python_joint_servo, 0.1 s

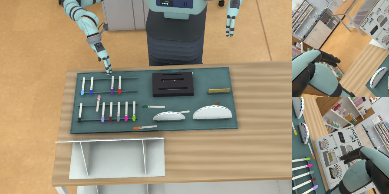R joints 75 74 -41 99 109 -78 23, 579 -249 270, 17 -3 -99, 76 64 11, 81, tips 13 -10 103, 18 89 104, 3 90 105. L joints 131 78 -73 88 137 -119 80, 495 262 494, 0 0 -100, -100 0 0, 81, tips 13 10 103, 18 -89 104, 3 -90 105. Torso joints 215. Base. Camera 1625 192 1605, -56 -14 -82, -17 98 -6
right.servo_j([1.315, 1.298, -0.708, 1.724, 1.901, -1.366, 0.396])
right.gripper.move(0.081)
right.move_thumb(0.013, -0.010, 0.103)
right.move_index(0.018, 0.089, 0.104)
right.move_middle(0.003, 0.090, 0.105)
left.servo_j([2.293, 1.368, -1.272, 1.528, 2.395, -2.070, 1.395])
left.gripper.move(0.081)
left.move_thumb(0.013, 0.010, 0.103)
left.move_index(0.018, -0.089, 0.104)
left.move_middle(0.003, -0.090, 0.105)
torso.move(0.215)
base.move(0.000, 0.000, 0.000)

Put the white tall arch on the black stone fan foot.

right.servo_j([1.304, 1.300, -0.692, 1.696, 2.035, -1.481, 0.429])
left.servo_j([2.292, 1.368, -1.271, 1.528, 2.394, -2.069, 1.394])
